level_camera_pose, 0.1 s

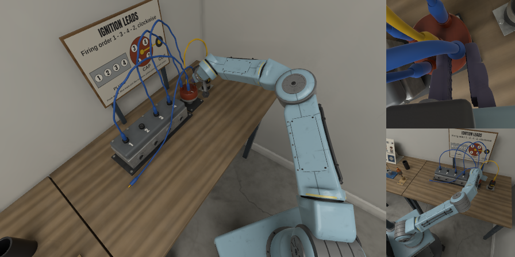R -31 547 732, -40 72 57, 82 0 57, 14. Base. Camera 711, -5 79 61, 100 6 0
R492637433460572557582500557014 B500500500

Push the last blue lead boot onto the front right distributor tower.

R492638433460572557582500557000
